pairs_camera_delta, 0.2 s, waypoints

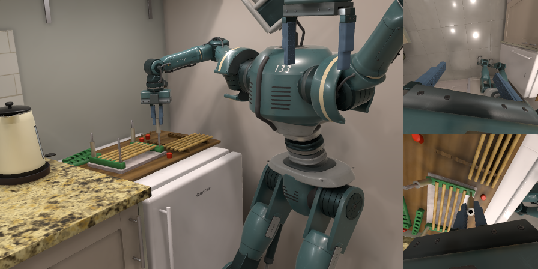R -170 -51 1647, 4 96 27, 100 -2 -7, 16. L 195 -128 733, 4 96 27, -56 -20 81, 110. Base. Camera 535, -4 -96 -27

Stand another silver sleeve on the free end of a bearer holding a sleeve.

R: position x=+1 y=+31 z=+9 rotation rx=+0.1 ry=+0.0 rz=+0.1 grip=-6 | L: position x=+0 y=+0 z=+0 | base forward=+0 left=+0 turn_left=+0.0
